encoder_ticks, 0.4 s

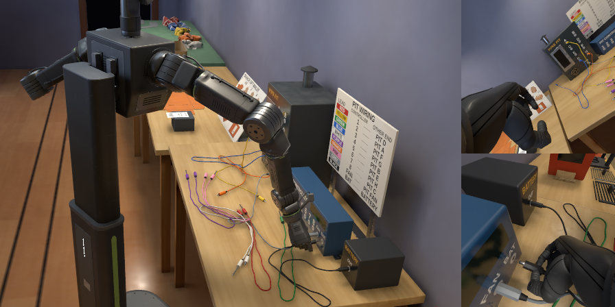R joints 55 67 -126 72 32 -31 -155, 347 -586 32, 58 1 -81, -51 -77 -37, 2, tips 15 27 91, 16 46 92, 5 38 53, -8 36 47, -19 35 43. L joints -50 34 59 132 95 -60 -39, 300 399 345, 31 -14 -94, -85 40 -34, 13, tips 14 -21 90, 14 -57 92, 5 -36 62, -8 -34 55, -18 -33 50. Torso joints 934. Base. Camera -831 -1379 994, 64 65 -42, 73 -68 5
2671,2808,615,2872,2411,1699,279,2,15,27,91,16,46,92,5,38,53,-8,36,47,-19,35,43,1476,2431,2722,3548,3128,1365,1604,13,14,-21,90,14,-57,92,5,-36,62,-8,-34,55,-18,-33,50,934,0,0,2048

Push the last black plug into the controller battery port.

2677,2791,606,2845,2469,1704,250,0,16,44,81,18,31,81,5,37,54,-9,36,47,-18,35,43,1476,2431,2722,3548,3128,1366,1604,13,14,-22,90,14,-57,92,5,-36,62,-8,-34,55,-17,-33,50,934,0,0,2048
